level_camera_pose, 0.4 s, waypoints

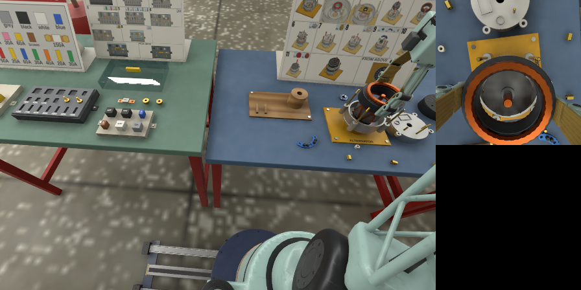R 559 484 492, -1 100 -1, -33 -1 -94, 131. Base. Camera 1443, 0 85 53, 100 0 0
R640621373499600499467499406131 B500500500

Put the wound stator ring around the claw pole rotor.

R640621373499600500467499406119
